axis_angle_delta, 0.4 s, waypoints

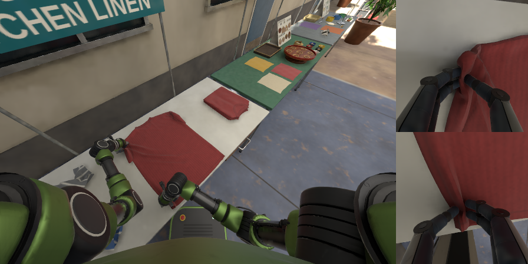R 216 155 798, 3 3 -100, 60 -80 -1, 11, tips 0 -14 146, 12 14 146, -12 14 146. L 539 528 811, 28 28 -92, 71 -71 0, 0, tips 0 11 144, 12 -7 147, -12 -6 147. Base. Head 0 55. Camera 104 1 1633, 57 0 -82, 0 -100 0

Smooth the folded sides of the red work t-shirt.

right position: 0.4 -0.6 -0.4; rotation: -0.98 0.02 0.18 0.2; gripper: 0.0; thumb: 0.0 0.6 0.0; index: 0.0 -0.7 0.0; middle: 0.0 -0.6 0.1
left position: 0.0 0.0 0.0; gripper: 0.0; thumb: 0.0 -3.0 -1.9; index: 0.0 2.7 -1.5; middle: 0.0 2.7 -1.6
base: 0.0 0.0 0.0
head: 0.0 -0.2
